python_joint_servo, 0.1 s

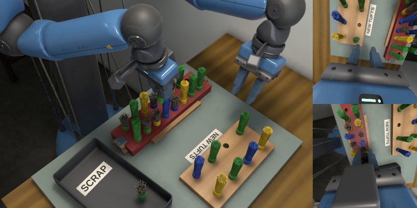R joints -28 -3 118 14 -108 -59, 362 -10 982, -1 25 -97, 100 4 0, 22. L joints -1 9 98 16 -106 98, 489 146 954, 0 -27 -96, -100 -4 1, 33. Torso joints 800. Base. Camera 717 -353 1549, -46 42 -78, 68 74 0
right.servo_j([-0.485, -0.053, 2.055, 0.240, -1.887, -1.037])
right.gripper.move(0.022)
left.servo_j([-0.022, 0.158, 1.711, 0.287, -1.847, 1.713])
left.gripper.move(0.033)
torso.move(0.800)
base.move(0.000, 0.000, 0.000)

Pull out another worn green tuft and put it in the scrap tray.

right.servo_j([-0.318, -0.056, 2.056, 0.250, -1.921, -1.196])
right.gripper.move(0.000)
left.servo_j([-0.078, 0.228, 1.604, 0.257, -1.794, 1.748])
